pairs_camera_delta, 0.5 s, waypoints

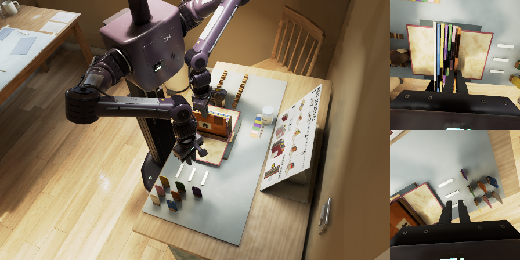R -15 117 1165, 10 61 79, -69 61 -39, 14. L 43 -70 1306, 11 61 79, -37 76 -54, 5. Base. Camera 1185, -10 -61 -79

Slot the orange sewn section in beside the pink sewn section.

R: position x=+0 y=+0 z=+0 rotation rx=-0.2 ry=-0.2 rz=+0.0 | L: position x=+4 y=+2 z=+2 grip=-4 | base forward=+0 left=+0 turn_left=+0.0
